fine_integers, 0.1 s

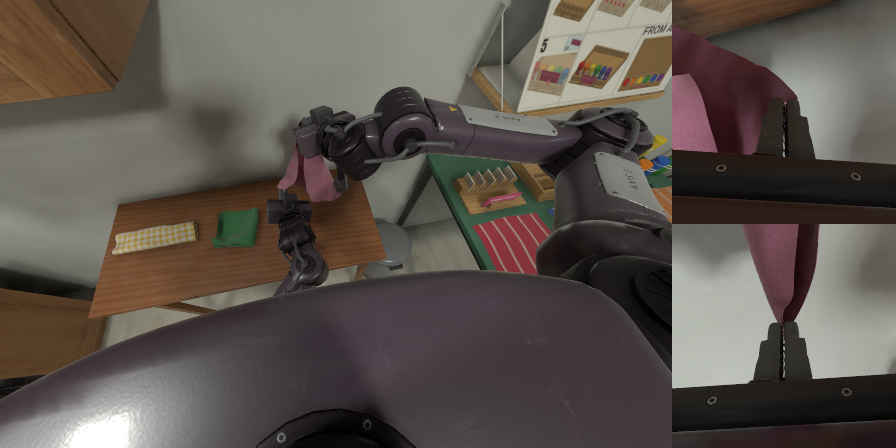R 538 -37 1118, 88 27 -40, -29 96 1, 2. L 516 63 908, 90 15 -40, 0 94 35, 2. Base. Head -12 63. Camera 116 -13 1458, 44 -9 -89, -20 -98 0
53825,-3742,111843,-2883,19672,1959,170,51593,6291,90826,2283,19853,3630,179,0,0,0,-2011,11005

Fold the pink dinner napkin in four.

54831,-5070,111934,-3010,19548,2131,338,52709,7226,92228,3519,19521,4445,337,-2,1,-3,-2009,11004
